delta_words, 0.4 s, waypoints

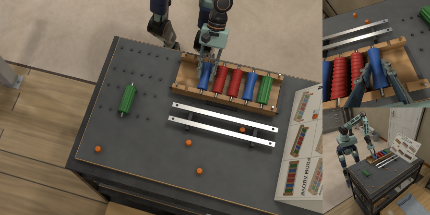R 86 1407 685, -18 78 -60, -96 -1 28, 31. Camera 1485, -5 93 37, 100 6 0

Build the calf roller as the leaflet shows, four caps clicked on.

R down 1 tipaway 0 open 15
